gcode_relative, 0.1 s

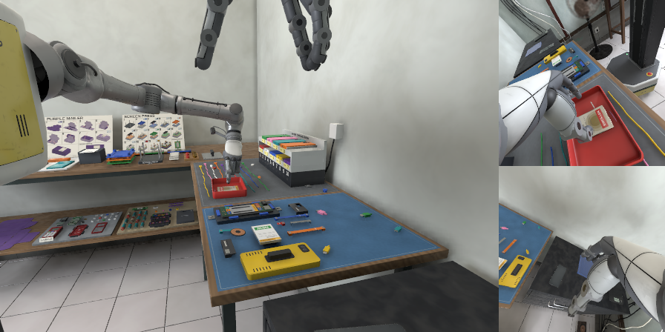R 514 -67 409, 0 0 -100, 100 0 0, 104, tips 9 -10 133, 25 112 135, 7 113 135, -11 113 131. L 438 592 65, -15 2 -99, -14 99 4, 44, tips 12 -10 131, 16 -92 133, 7 -47 80, -11 -43 71. Base. Camera 491 -381 364, 4 97 -25, 100 -4 -2

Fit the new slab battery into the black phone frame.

T2 G91 G1 X5.6 Y-17.6 Z0.7 A-0.3 B0.1 C-4.1 S44.2
